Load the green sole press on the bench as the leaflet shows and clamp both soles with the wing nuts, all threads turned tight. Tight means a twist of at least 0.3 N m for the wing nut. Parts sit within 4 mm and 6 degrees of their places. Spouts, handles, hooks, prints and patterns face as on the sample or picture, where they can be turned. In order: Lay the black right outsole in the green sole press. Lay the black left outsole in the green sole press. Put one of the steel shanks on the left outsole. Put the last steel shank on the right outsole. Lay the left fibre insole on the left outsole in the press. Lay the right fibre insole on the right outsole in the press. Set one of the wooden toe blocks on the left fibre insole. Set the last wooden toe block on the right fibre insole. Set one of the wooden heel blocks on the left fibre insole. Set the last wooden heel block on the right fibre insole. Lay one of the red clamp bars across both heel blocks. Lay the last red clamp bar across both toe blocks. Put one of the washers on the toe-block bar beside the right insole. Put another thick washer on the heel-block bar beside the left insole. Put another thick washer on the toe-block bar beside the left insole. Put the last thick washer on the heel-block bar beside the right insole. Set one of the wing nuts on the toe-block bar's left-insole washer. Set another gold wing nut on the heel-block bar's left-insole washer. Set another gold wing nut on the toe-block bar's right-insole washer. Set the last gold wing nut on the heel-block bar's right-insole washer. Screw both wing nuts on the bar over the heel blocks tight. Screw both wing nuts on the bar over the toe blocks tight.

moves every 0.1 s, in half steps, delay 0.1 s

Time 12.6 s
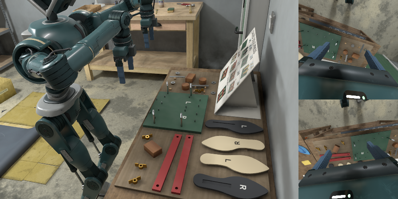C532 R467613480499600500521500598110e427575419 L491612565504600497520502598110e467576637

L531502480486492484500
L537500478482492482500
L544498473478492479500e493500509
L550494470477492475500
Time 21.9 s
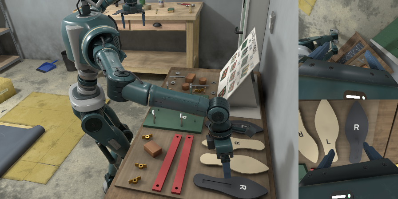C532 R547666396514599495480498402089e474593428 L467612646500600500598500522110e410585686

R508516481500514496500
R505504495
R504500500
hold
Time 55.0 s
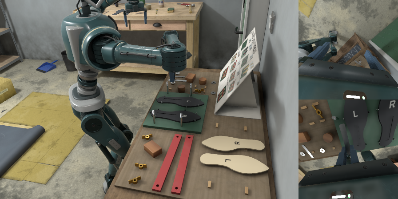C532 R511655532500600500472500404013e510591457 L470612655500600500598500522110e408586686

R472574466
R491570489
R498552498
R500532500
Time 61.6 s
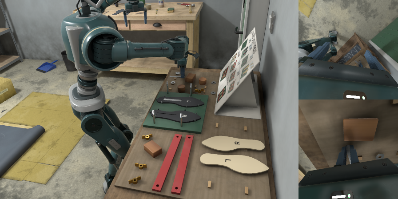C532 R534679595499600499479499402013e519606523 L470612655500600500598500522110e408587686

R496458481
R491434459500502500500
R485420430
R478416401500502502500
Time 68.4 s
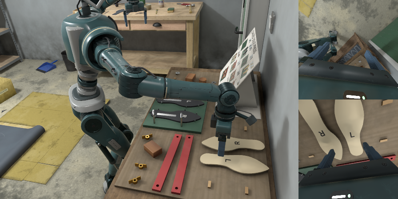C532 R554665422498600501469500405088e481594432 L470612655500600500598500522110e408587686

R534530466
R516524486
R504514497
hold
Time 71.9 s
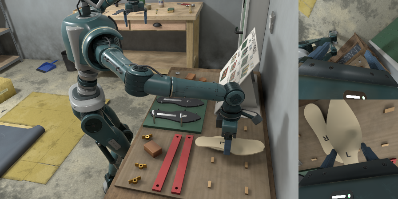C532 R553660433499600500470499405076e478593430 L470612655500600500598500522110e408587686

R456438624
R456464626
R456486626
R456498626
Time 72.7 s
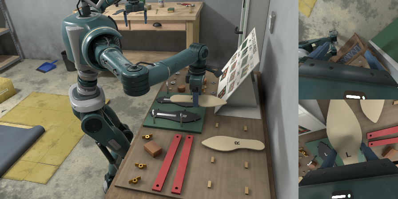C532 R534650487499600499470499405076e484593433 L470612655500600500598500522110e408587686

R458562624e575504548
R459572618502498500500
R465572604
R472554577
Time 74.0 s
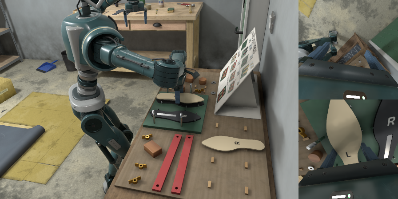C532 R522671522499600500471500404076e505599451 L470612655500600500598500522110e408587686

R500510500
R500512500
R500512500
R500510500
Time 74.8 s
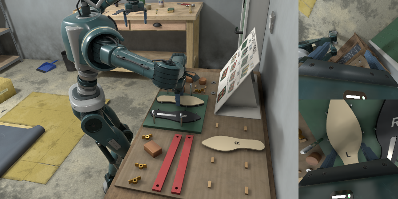C532 R522674522499600500471500404076e505600451 L470612655500600500598500522110e408587686

hold
hold
hold
R500500500500500500513
hold
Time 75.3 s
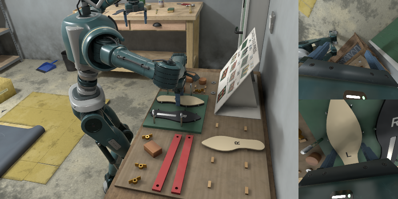C532 R522674522499600500471500404080e505600451 L470612655500600500598500522110e408587686

hold
hold
R500496498
R500484496
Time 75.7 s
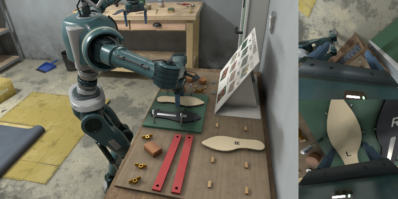C532 R522673522499600500471500404089e505600451 L470612655500600500598500522110e408587686

R501470488
R508456471498498500500
R515456447
R522472422500496500500
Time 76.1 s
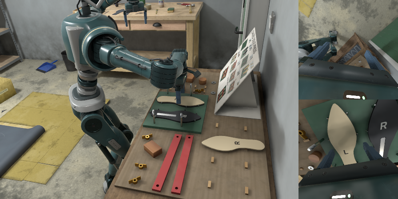C532 R524665515500600499472499404089e500597445 L470612655500600500598500522110e408587686

R530490405500494502500
R539498398500494502500
R545500397500496500500
R550500393500496500500
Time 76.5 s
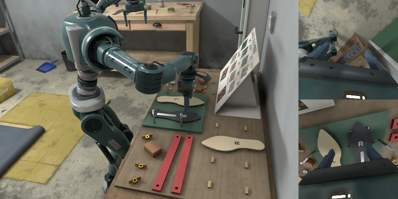C532 R532664494499600500476500403089e487595435 L470612655500600500598500522110e408587686

R556500390498494500500
R562500391498494500500
R568500390500494500500
R575500386500494500500
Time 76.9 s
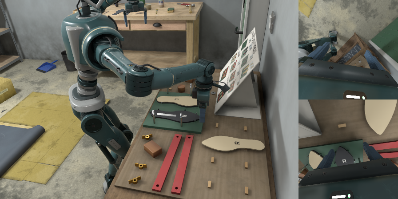C532 R545664469498600500480500402089e482594432 L470612655500600500598500522110e408587686

R576508389498494498500
R578520395498494498500e540504521
R570528410e549502528
R552526438e543510529
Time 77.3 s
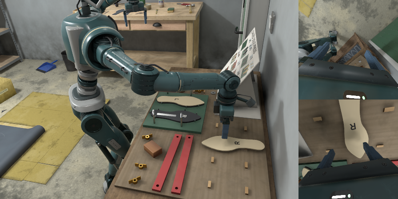C532 R561668446498600500483500401089e490595437 L470612655500600500598500522110e408587686

R530518466498498500500e526508519
R512512485
hold
R502500502
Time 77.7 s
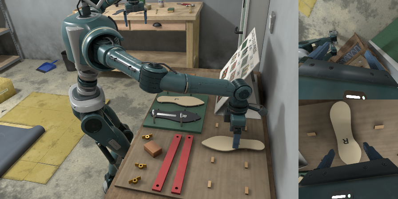C532 R565670441498600499484499401089e493596440 L470612655500600500598500522110e408587686

hold
R500502502
R500510502
R500522500
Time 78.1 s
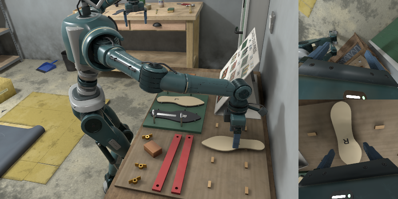C532 R565671442499600499484499401089e494596440 L470612655500600500598500522110e408587686

R500532502
R500532502500500498500
R500524500
R500512500
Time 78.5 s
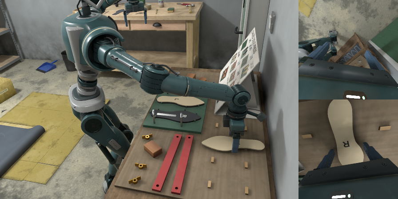C532 R565677442499600499484499401089e494598441 L470612655500600500598500522110e408587686

hold
hold
R500500500502500500497
R500500500502500500496
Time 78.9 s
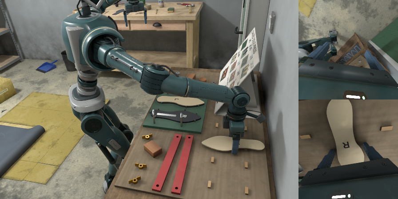C532 R565678442499600500484500401086e494598441 L470612655500600500598500522110e408587686

hold
R500500500498500500497
hold
R500500500500500500497
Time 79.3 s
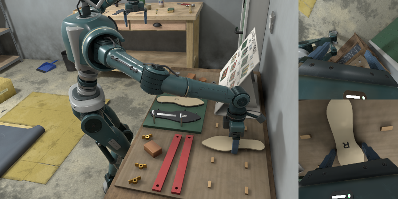C532 R565678442499600499484499401082e494598441 L470612655500600500598500522110e408587686

hold
R500500500500500500497
hold
R500500500500500500497
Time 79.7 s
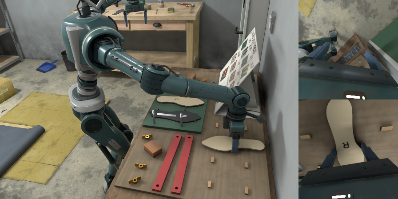C532 R565678442499600499484499401076e494598441 L470612655500600500598500522110e408587686

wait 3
R500488502500498500500
R498472504500496500500
R490448513500484500500
R485428526500470500500
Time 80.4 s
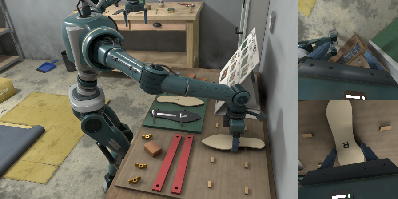C532 R565672443499600499489499401075e492597439 L470612655500600500598500522110e408587686

R475418541500452500500
R465416554500438500500
R463418558500430500500
R460422560500426502500
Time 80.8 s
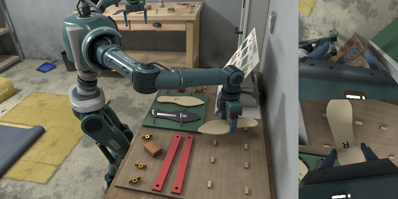C532 R559656453500600499526500403075e486593434 L470612655500600500598500522110e408587686

R459442557500426502500
R459466555502426502500
R457484551502426502500
R458496549500426500500
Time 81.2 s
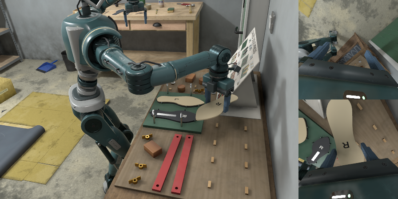C532 R550645465499600500574500432075e482592432 L470612655500600500598500522110e408587686

R456502547500426500500
R456502545500428502500
R456500545500428502500
R454500543502426500500
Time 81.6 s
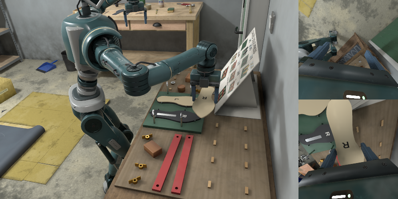C532 R540645475499600499598501482075e480592431 L470612655500600500598500522110e408587686

R453500538502426500500
R453502535500426500500
R454516533500428500500
R452532532500426502500
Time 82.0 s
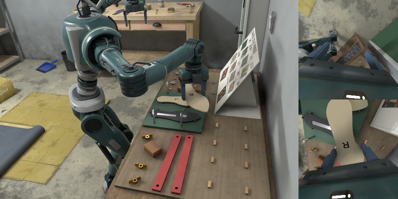C532 R530645483500600500593500538075e477593430 L470612655500600500598500522110e408587686

R452554530500426502500
R452570526500428500500
R453578522500430500500
R457574521500436500500
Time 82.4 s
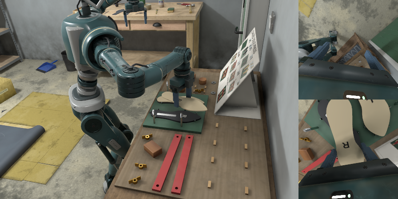C532 R519658489499600499558501581075e476593429 L470612655500600500598500522110e408587686

R468558516500452500500
R479538509500470500500
R489518505502486500500
hold
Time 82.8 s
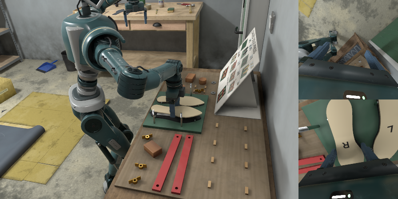C532 R512670492499600500529501596075e477594430 L470612655500600500598500522110e408587686

R500500498500500502500
hold
hold
R500502500
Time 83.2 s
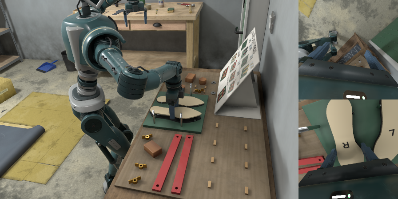C532 R512670492499600500529501596075e477594430 L470612655500600500598500522110e408587686

R500508500
R500512500
R500512500
R500510500
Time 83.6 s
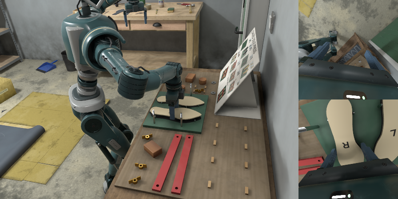C532 R512672492499600500529501596075e477595430 L470612655500600500598500522110e408587686

R500510500
R500510500
R500510500
R500500500
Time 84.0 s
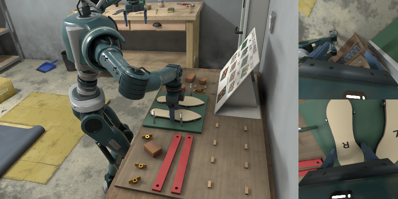C532 R512674492499600500529500596075e478595430 L470612655500600500598500522110e408587686

hold
hold
hold
hold
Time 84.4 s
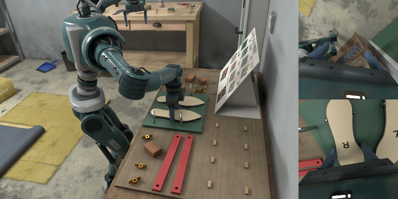C532 R512674492499600500529501596075e478595430 L470612655500600500598500522110e408587686

hold
R502500500500500500511
hold
hold
hold
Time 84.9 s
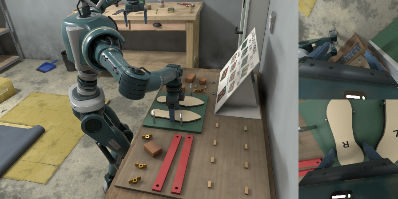C532 R513674492499600500529501596086e478595430 L470612655500600500598500522110e408587686

R500498500
R498488500
R500476500
R503466508
R507466523
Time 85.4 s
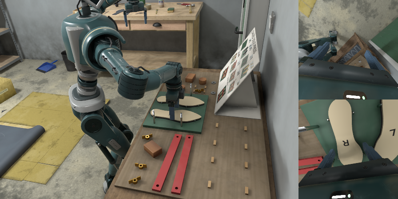C532 R513669493499600500529501596086e477595430 L470612655500600500598500522110e408587686

R516478550
R527492578
R534500599
R539500612500504500500
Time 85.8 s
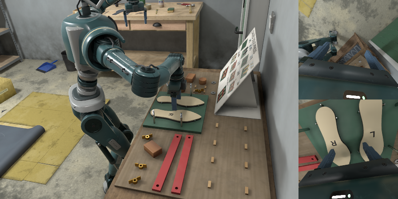C532 R518666509499600500529501596086e493599439 L470612655500600500598500522110e408587686

R540500620500518500500e599518595
R540500620500536500500
R541498620500560498500
R540500616502582498500
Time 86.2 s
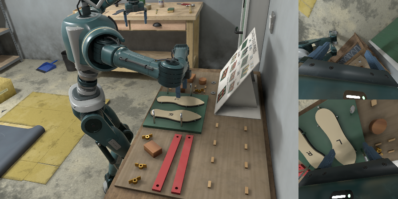C532 R527666535499600499554502584086e512603462 L470612655500600500598500522110e408587686

R540500618502594500500
R541500620500602500500
R541500620500604500500
R538502614500602500500
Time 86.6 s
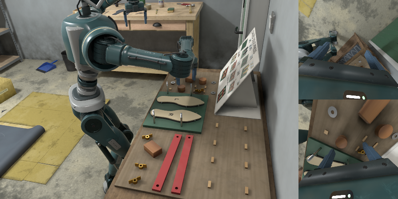C532 R536666561498600499597502526086e521607488 L470612655500600500598500522110e408587686

R537506607500596498500
R534512597500584498500
R524516567500560500500
R515514540500538500500
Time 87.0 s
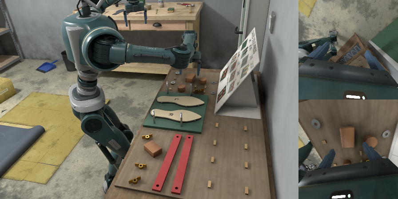C532 R542668581498600499594502465086e521609510 L470612655500600500598500522110e408587686

R508508515502516498500
R503504504502504498500
hold
hold
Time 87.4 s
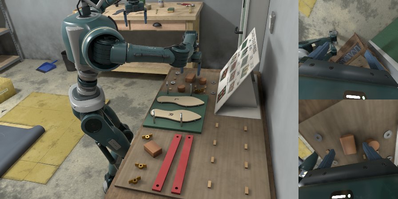C532 R543669584498600500591501458086e521609512 L470612655500600500598500522110e408587686

R502506498500500500470
R502516498
R502526500
R502530500
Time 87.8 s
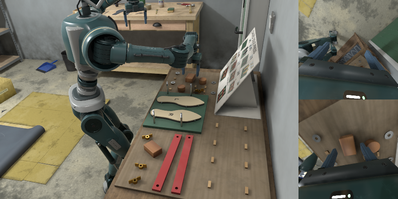C532 R544672584498600500591501458063e520611513 L470612655500600500598500522110e408587686

R500524500
R500514500
R500506500
hold
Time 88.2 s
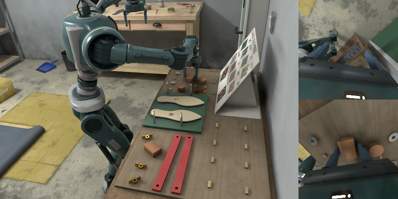C532 R544676584498600500591501458056e520612513 L470612655500600500598500522110e408587686

hold
hold
R502500500500500500476
hold
R500500500
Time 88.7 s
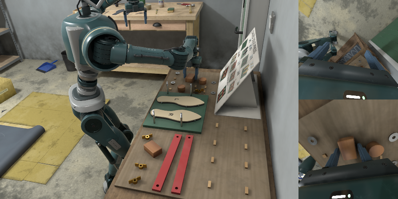C532 R544676583498600500591501458047e520612513 L470612655500600500598500522110e408587686

hold
hold
hold
R500492498
R499478496
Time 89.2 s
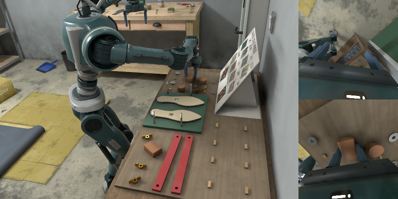C532 R544676583498600499591501458043e520612513 L470612655500600500598500522110e408587686

R496456483
R491434459500498500500
R487420428500496500500
R484416401500494500500
